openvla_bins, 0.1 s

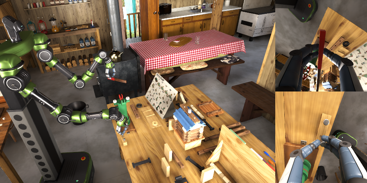R -122 334 1562, 0 87 49, -79 30 -54, 4, tips 0 -10 145, 12 9 146, -12 13 146. L -251 -134 1816, 5 97 22, 77 -18 62, 6, tips 0 11 144, 12 -12 146, -12 -12 146. Base. Camera 1190, -7 -84 -54

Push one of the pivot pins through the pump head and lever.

128 117 122 129 122 103 0 128 128 128 128 128 128 128 128 128 136 135 112 132 132 131 0 128 128 128 128 128 128 128 128 128 128 128 128
